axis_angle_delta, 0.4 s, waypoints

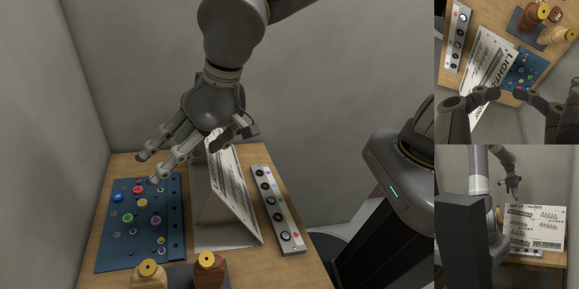R 595 83 1120, 15 -9 -98, 80 59 7, 21, tips 0 -23 158, 30 125 157, 0 21 160, -30 122 159. Base. Camera 561 451 1451, 2 -77 -64, -100 -5 4

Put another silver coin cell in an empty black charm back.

position: 8.5 1.3 -3.8; rotation: 0.03 -0.01 1.00 26.0; thumb: 0.0 0.0 0.0; index: 0.0 0.1 -0.1; middle: 0.0 0.0 0.0; ring: 0.0 0.3 -0.3
base: 0.0 0.0 0.0
